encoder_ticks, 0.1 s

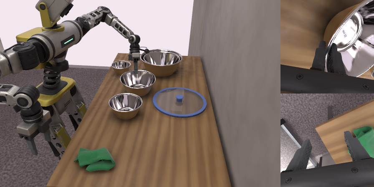R joints 92 113 -97 128 -94 87 -163, 232 -448 157, 0 0 -100, 4 100 0, 64. L joints 42 94 -67 115 -76 49 36, 336 357 87, 17 -38 -91, 38 -83 41, 9. Torso joints 437. Base. Camera 771 -956 767, -25 82 -52, 96 29 0
3094,3338,945,3509,980,3033,197,64,2523,3121,1282,3358,1178,2610,2460,9,437,0,0,2048

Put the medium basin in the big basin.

3094,3339,945,3509,980,3033,197,64,2554,3179,1312,3382,1281,2632,2409,0,438,0,0,2048
